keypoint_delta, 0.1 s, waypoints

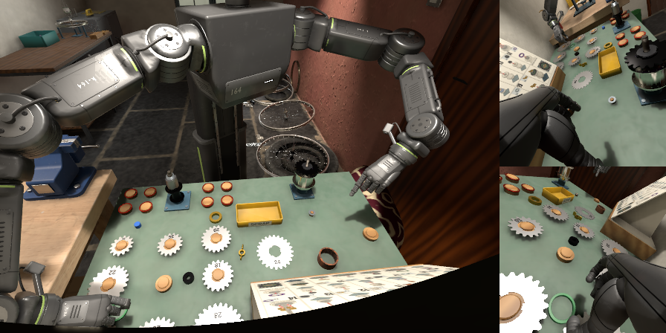R -305 558 166, -2 98 21, 99 0 12, 33, tips 13 8 92, 13 71 93, 5 37 62, -8 34 55, -18 33 50. L 321 474 448, -8 99 13, 85 -1 53, 60, tips 13 11 103, 13 -87 104, 5 -36 62, -9 -34 55, -18 -33 50. Base. Camera 1404, 0 66 75, 100 0 0

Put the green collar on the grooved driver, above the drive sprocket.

R499500500498500500498501500t500499500i500500500m500500500r500500500l500500499 L501500499502499503495499498t500500500i500497499m500500500r500500498l501500499 B500500500
